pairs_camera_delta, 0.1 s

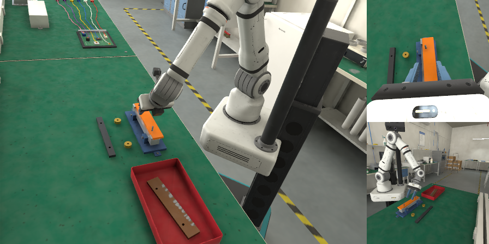R -129 -42 1039, -38 27 89, 90 -13 42, 44. Base. Camera 689, 15 -80 -59

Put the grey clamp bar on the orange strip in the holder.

position x=-28 y=-14 z=-28 rotation rx=+0.0 ry=+0.1 rz=+0.0 | base forward=+0 left=+0 turn_left=+0.0
